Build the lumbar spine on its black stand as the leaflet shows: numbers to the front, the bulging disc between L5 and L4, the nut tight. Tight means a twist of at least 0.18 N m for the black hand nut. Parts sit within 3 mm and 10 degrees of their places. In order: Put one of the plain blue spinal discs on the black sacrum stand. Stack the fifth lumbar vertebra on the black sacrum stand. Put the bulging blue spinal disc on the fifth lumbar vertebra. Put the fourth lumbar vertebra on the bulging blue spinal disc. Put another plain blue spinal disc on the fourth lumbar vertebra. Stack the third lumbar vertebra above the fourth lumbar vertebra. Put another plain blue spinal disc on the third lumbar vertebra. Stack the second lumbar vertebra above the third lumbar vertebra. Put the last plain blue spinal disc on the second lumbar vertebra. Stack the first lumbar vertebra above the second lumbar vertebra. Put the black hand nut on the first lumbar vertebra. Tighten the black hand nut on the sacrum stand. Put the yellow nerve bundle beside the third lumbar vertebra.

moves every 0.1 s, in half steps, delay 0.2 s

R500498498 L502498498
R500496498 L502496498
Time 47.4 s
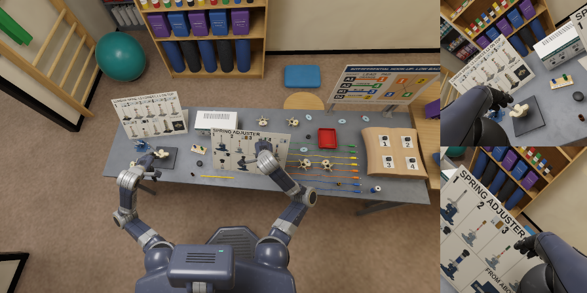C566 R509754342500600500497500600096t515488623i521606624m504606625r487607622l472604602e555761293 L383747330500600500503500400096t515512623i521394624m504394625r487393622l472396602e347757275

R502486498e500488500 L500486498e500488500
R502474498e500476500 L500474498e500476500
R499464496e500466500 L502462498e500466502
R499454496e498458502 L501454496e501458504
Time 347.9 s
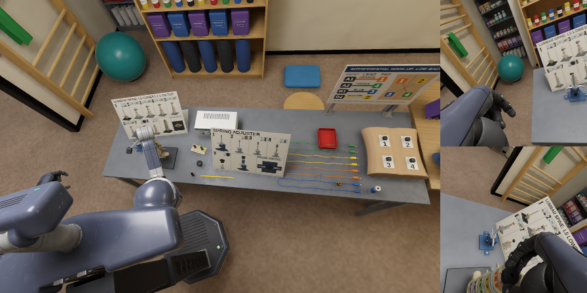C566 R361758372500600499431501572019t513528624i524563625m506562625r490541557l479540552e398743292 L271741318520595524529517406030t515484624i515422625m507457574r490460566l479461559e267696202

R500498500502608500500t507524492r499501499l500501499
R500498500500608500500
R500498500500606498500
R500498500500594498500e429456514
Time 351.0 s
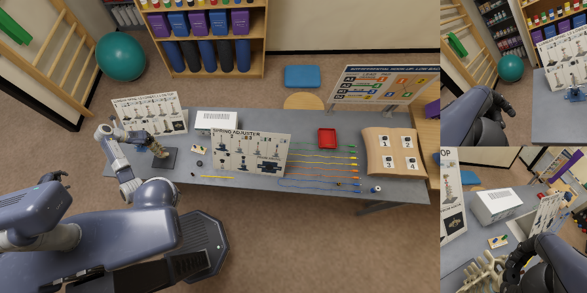C566 R361758373500600501596500526021t516528625i523563625m506566626r490543556l478542551e371723297 L271741318520595524529517406030t515484624i515422625m507457574r490460566l479461559e268696202

Rt500498500i500502500m500502500
R501500496t500497500i500503500m500503500
Rt500496500i500504500m500504500
Rt500490500i500513500m500510500r500499502l500498504
Rt499485499i500518499m500514499r500498506l500499503
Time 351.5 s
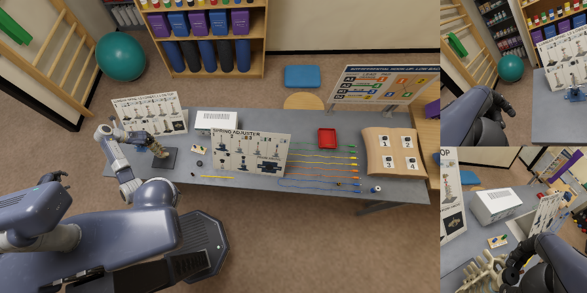C566 R360758372500600500596500526027t516526625i524566626m506569626r490543556l478542551e371723297 L271741318520595524529517406030t515484624i515422625m507457574r490460566l479461559e267696202

Ri500513499r500499504l501498506
Ri500506500l501499504
Rr500500502l500500503
Rl500500502
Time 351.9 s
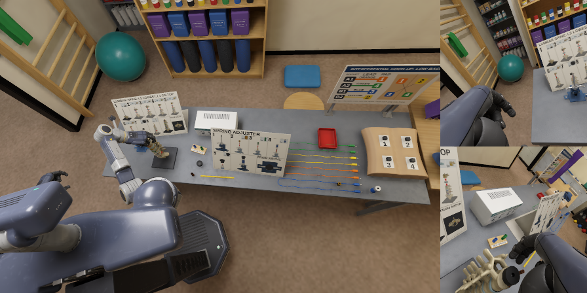C566 R360758372500600500596500526056t515511624i524583625m506582625r490541561l479540556e371723297 L271741318520595524529517406030t515484624i515422625m507457574r490460566l479461559e267696202

Rr500500502
R504498497r500500502
R504496497r500500502l501500501
R504490499r500500502
R502484500
R502476500r500499501
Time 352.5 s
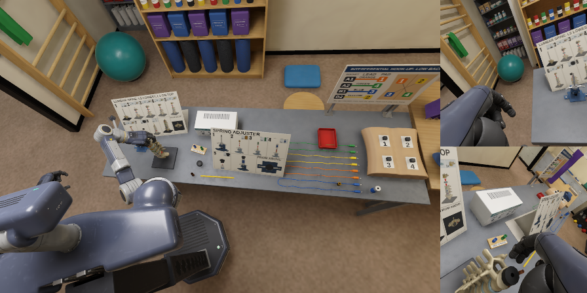C566 R361757372500600500596500526058t515510624i524583625m506583625r490541564l478539559e371723297 L271741318520595524529517406030t515484624i515422625m507457574r490460566l479461559e267696202

R504470497r500499501e483482497
R504470497e481480493
R502472498e483482497
R504480497e488486498
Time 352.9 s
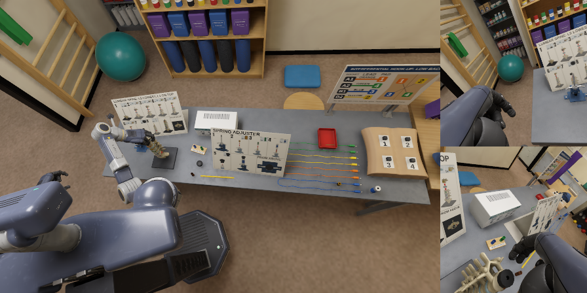C566 R361753372500600500596500526058t515510624i524583625m506583625r490540566l479539559e370721297 L271741318520595524529517406030t515484624i515422625m507457574r490460566l479461559e267696202

R504486497e489488498
R504492499e494492499
hold
hold
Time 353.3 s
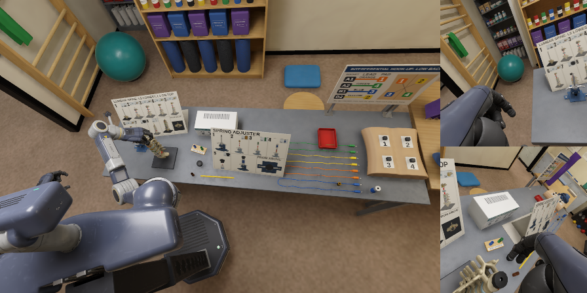C566 R361748372500600500596500526058t515510624i524583625m506583625r490540566l479539559e367718296 L271741318520595524530517406030t515484624i515422625m507457574r490460566l479461559e267696202

hold
Ri500501500m500499500
Rt500495501i498507501m499490497
Rt500487501i495514501m499470481
Rt500482500i494518499m499464462
Rt500484498i494514497m500474459
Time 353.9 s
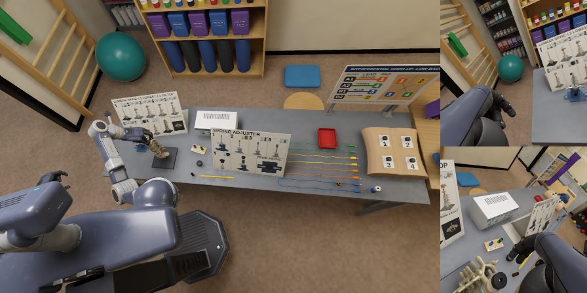C566 R361748372500600500596500526059t515509624i523586626m506580624r490540566l479539559e367717296 L271741318520595524529517406030t515484624i515422625m507457574r490460566l479461559e267696202

Ri498507498m500491474
Ri498502499m501499488
Rm501500494
hold
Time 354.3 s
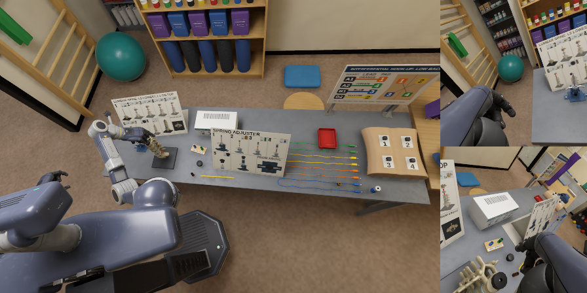C566 R361748372500600500596500526069t515489623i517604625m505544581r490540566l479539559e367717296 L271741318520595524529517406030t515484624i515422625m507457574r490460566l479461559e267696202

hold
hold
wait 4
R501488518502496500500t500511502i500493501
R506476537504492501500t500516501i499488501
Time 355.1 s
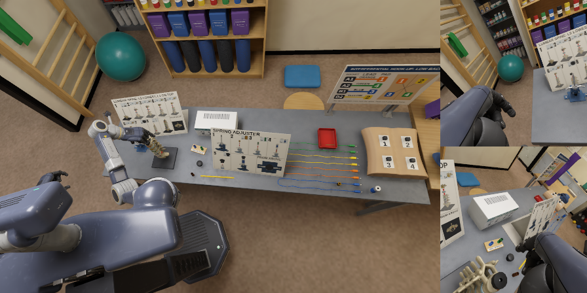C566 R361748372500600500596500526071t515488623i516603625m506544575r490540566l479539559e367717296 L271741318520595524529517406030t515484624i515422625m507457574r490460566l479461559e267696202

R544476531507484503500t500515498i500489500
R585482512509476505500t500510493i500494498
R604490493509472505500t500511486i500493489
R610494478509474505500t501510485i501489482
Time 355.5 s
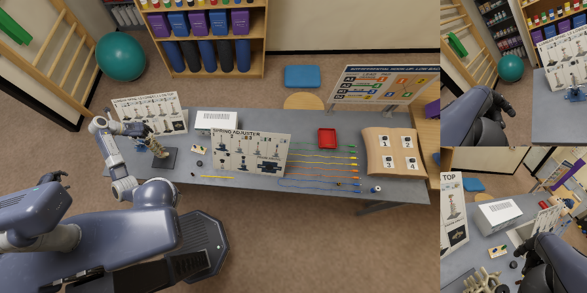C566 R364744378499600503594500533049t515503624i515591626m506544575r490540566l479539559e368718298 L270741318520595524530517406030t515484624i515422625m507457574r490460566l479461559e267696203

R609498472509476505500t501511489i501490484e550556461
R607500472509478503500t501512495i501491492
R607500472509478503500t501508498i501490498
R607500470507478505500t500506499i501489500
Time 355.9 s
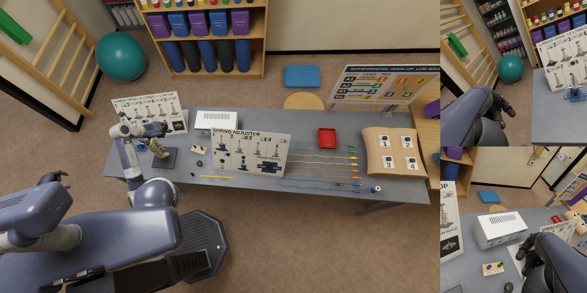C566 R387743375494599509586501551029t516517608i516578609m506544575r490540566l479539559e378732289 L271741318520595524529517406030t515484624i515422625m507457574r490460566l479461559e267696202

R606500466505478505500t501505500i501495500
R605500462507478505500t500500501i500501500
R605500458507480505500t500498499i501497499m500500498r500500499l500500499
R602498457505480507500t500499500i500498500m500500499r500500501l500500501
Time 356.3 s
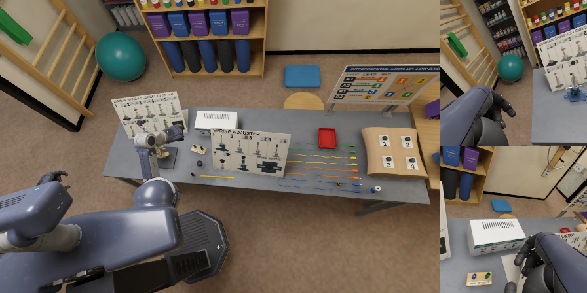C566 R410743368489599513575500566014t517526606i517567608m506544575r490540566l479539559e393742284 L271741318520595524529517406030t515484624i515422625m507457574r490460566l479461559e267696203

R600500453505480507500t500500499i500499500r500500501
R597502451505480505500t500504499i500498499m500500499r500500499l500500499
R597500449505480505500t500501500i500499500m500500501r500500499l500500499
R597500447503480508500t500502500i500497500m500500499r500500499
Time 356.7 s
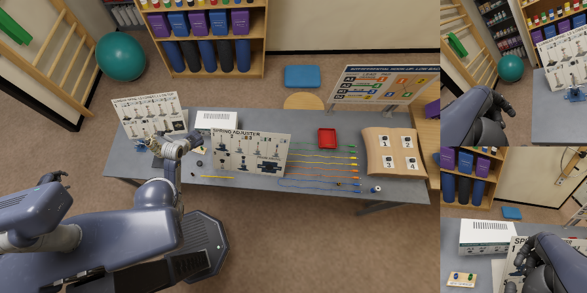C566 R432743359482597515564500577014t517526606i518566607m506544573r490540566l479539560e412749277 L271741318520595524529517406030t515484624i515422625m507457574r490460566l479461559e267696203

R594502446504478510500t500501501i500501501m500500501r500500501l500500501
R591506448503478508500t500502500i500499500r500501500
R591516450505480507500t500501500i500501500r500500501
R587532451506480509500
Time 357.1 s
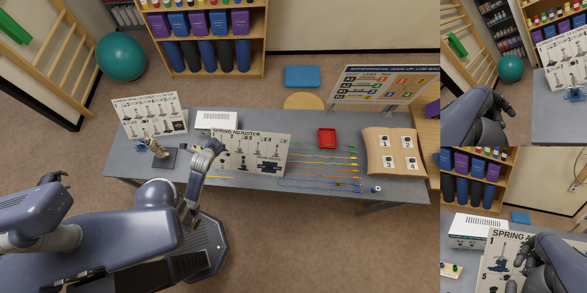C566 R453743347475596515551500586011t517528606i518564607m506544573r490540565l478539559e429749268 L271741318520595524529517406030t515484624i515422625m507457574r490460566l479461559e267696203

R574556455503480508500
R557576464503482506500t500499500
R537592478503486506500e464506514
R518602487501488504500e453510532
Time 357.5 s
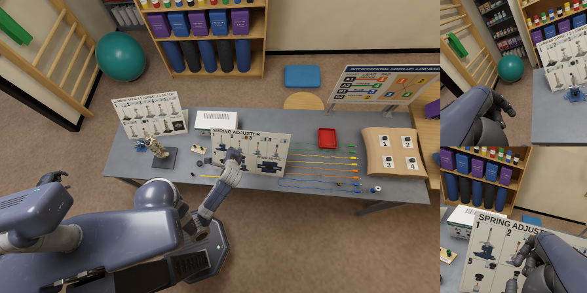C566 R472751336468594513537500593010t517529606i518565607m506544574r490540566l478539560e437747260 L271741318520595524529517406030t515484624i515422625m507457574r490460566l479461559e267696203

R505606493500490502500
R499606496500492502500
R499604496500490502500
R499606496500490502500
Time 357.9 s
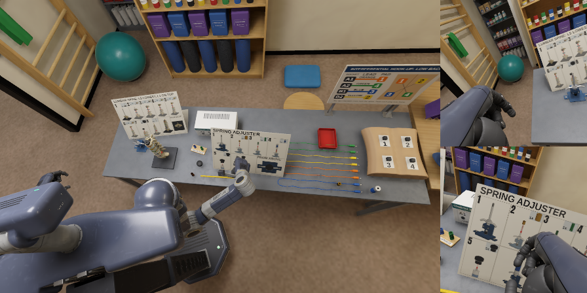C566 R477773333463592511528499596011t517528606i518565607m506544574r490540566l478539560e427749266 L271741318520595524529517406030t515484624i515422625m507457574r490460566l479461559e267696203

R501606494500492502500e505500495
R501604494500492502500
R499594496500494502500
R501580496500496500500
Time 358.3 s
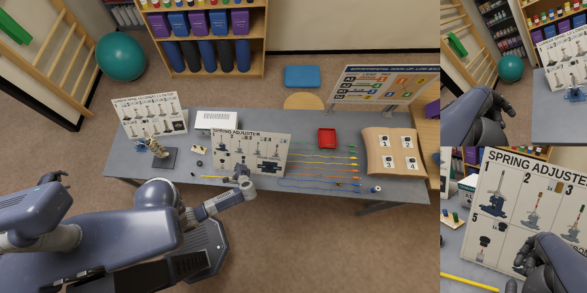C566 R476797332460591509521499598011t517528606i518565607m506544574r490540566l478539560e425749268 L271741318520595524529517406030t515484624i515422625m507457574r490460566l479461559e267696203

R502560498500496500500
R502540498
R502520498
R502506500
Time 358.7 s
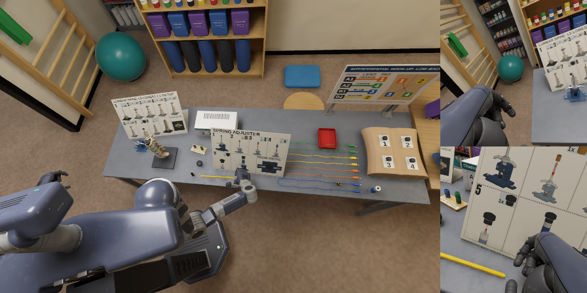C566 R475815331458590507517500599011t517528606i518565607m506544574r490540566l478539560e434748262 L271741318520595524529517406030t515484624i515422625m507457574r490460566l479461559e267696203

hold
hold
hold
hold
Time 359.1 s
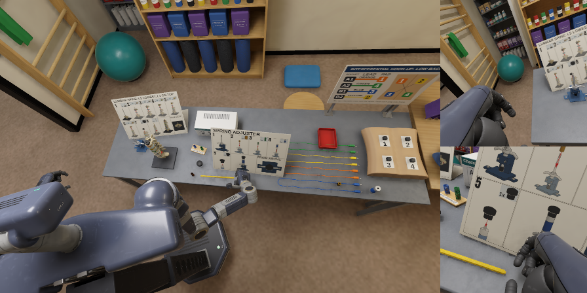C566 R476817331458591507517500599011t517528606i518565607m506544574r490540566l478539560e435748262 L271741318520595524529517406030t515484624i515422625m507457574r490460566l479461559e267696203

R500500500
R498500500
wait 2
R502500498500498500500
hold
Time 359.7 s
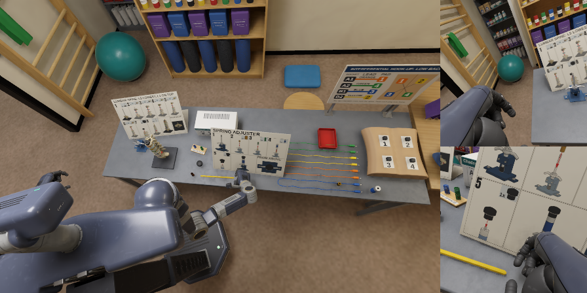C566 R475817331458591507517500599011t517528606i518565607m506544574r490540566l478539560e435748262 L271741318520595524529517406030t515484624i515422625m507457574r490460566l479461559e267696203

R498502500
R491508506
R486514512
R480518515
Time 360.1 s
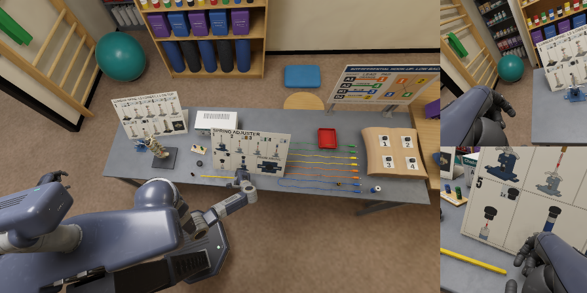C566 R475818331458591507516500599011t517528606i518565607m506544574r490540566l478539560e435748262 L271741318520595524529517406030t515484624i515422625m507457574r490460566l479461559e267696203

R480524515
R484530513500498500500
R489530508
R498526502
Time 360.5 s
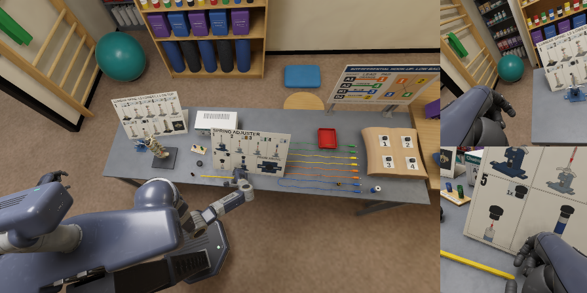C566 R471822334458591507516500599011t517528606i518565607m506544574r490540566l478539560e434748263 L271741318520595524529517406030t515484624i515422625m507457574r490460566l479461559e267696203

R502520500
R500514498
R500508498
R500506500t500500501
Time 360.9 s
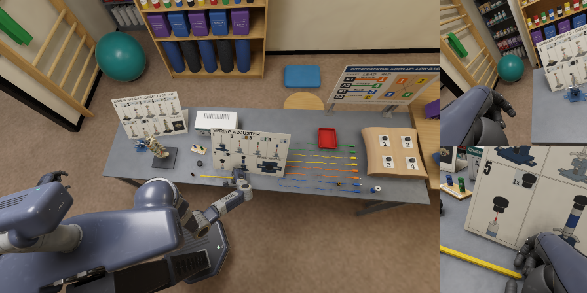C566 R470827336458591506515500599011t517528606i518565607m506544574r490540566l478539560e437748263 L271741318520595524529517406030t515484624i515422625m507457574r490460566l479461559e267696203

Ri499500501
hold
R500506500t500499502
Rt500504501i501496501
R500504500
Rt500505500i501495500
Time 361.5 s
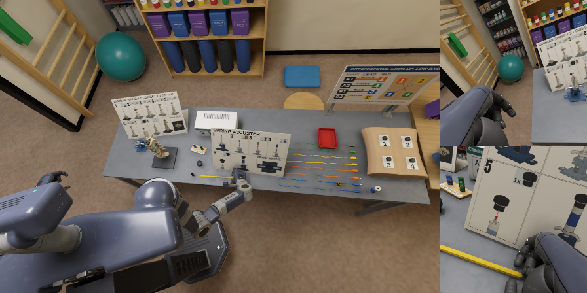C566 R470828336458591507515500599010t518529606i518565607m506544574r490540566l478539560e438748263 L271741318520595524529517406030t515484624i515422625m507457574r490460566l479461559e267696203

Rt499503500i500495500
Ri500495500
Rt499502500i500495500
Rt499503500i500495500
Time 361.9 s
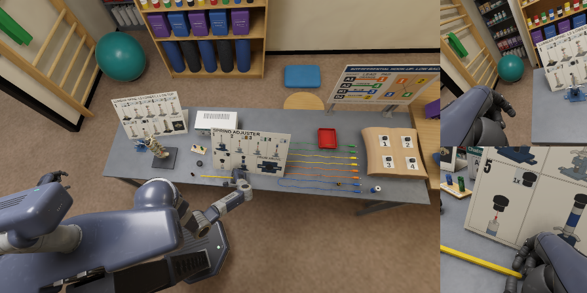C566 R470828336458591507515500599003t519533606i519559608m506544574r490540566l478539560e438748263 L271741318520595524529517406030t515484624i515422625m507457574r490460566l479461559e267696203

R500502498i500495500
Rt499500499i500499499
Rt500505497i501495496m500500498r500500498l501500498
Rt501511494i502490493m500500497r500500497
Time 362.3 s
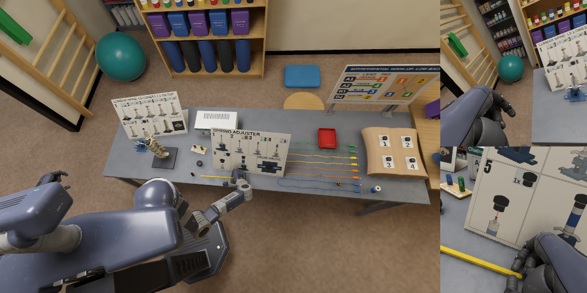C566 R470828336458591507515500599000t518535606i519555608m506544574r490540566l478539560e437748263 L271741318520595524529517406030t515484624i515422625m507457574r490460566l479461559e267696203

Rt501512494i502489494m500500497r500500497l501500497
Rt501513494i502488493m500500497r500500497
Ri501487492m500500497r500500497l501500497
Rm500500497r500500497
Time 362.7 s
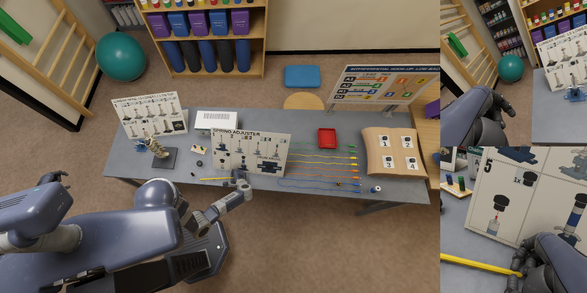C566 R470828336458591506515500599000t518536605i521554607m507544571r490540564l479539557e437748263 L271741318520595524529517406030t515484624i515422625m507457574r490460566l479461559e267696203

R500498500t502513493m500500497r500500497l500500498
R500488500m500500497r500500497l500500498
R494474501500498500500t502511494i502489493m500500497l500500498
R485460505500492498500t501507497i501493496m500500497r500501498l500501498e460506513
